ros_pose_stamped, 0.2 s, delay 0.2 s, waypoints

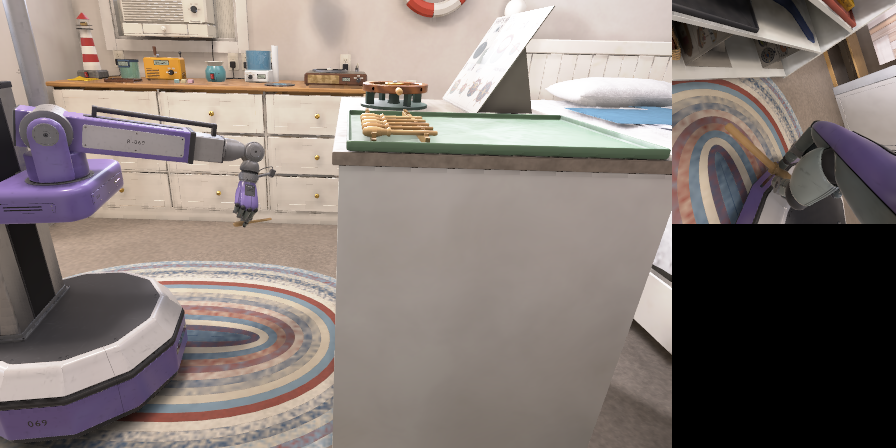R 521 133 479, -36 23 -90, 20 -93 -32, 0, tips 13 37 122, 16 60 122, 7 32 70, -8 29 65, -17 31 57. Base. Camera 642 -1191 1020, 13 91 -39, 99 -13 2
pose: {position: {x: 0.5207, y: 0.1331, z: 0.4786}, orientation: {x: -0.967, y: -0.128, z: 0.167, w: 0.142}}
gripper: {position: 0.0000}
thumb: {thumb_x: 0.0134, thumb_y: 0.0368, thumb_z: 0.1222}
index: {index_x: 0.0161, index_y: 0.0604, index_z: 0.1219}
middle: {middle_x: 0.0068, middle_y: 0.0323, middle_z: 0.0698}
ring: {ring_x: -0.0075, ring_y: 0.0288, ring_z: 0.0646}
little: {little_x: -0.0166, little_y: 0.0310, little_z: 0.0569}
base: {forward: 0.0000, left: 0.0000, turn_left: 0.000}

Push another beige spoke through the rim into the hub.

pose: {position: {x: 0.4911, y: 0.1389, z: 0.5562}, orientation: {x: -0.983, y: 0.074, z: 0.142, w: 0.089}}
gripper: {position: 0.0001}
thumb: {thumb_x: 0.0162, thumb_y: 0.0531, thumb_z: 0.1159}
index: {index_x: 0.0181, index_y: 0.0472, index_z: 0.1182}
middle: {middle_x: 0.0067, middle_y: 0.0323, middle_z: 0.0696}
ring: {ring_x: -0.0078, ring_y: 0.0290, ring_z: 0.0631}
little: {little_x: -0.0167, little_y: 0.0313, little_z: 0.0584}
base: {forward: -0.0004, left: 0.0000, turn_left: 0.000}
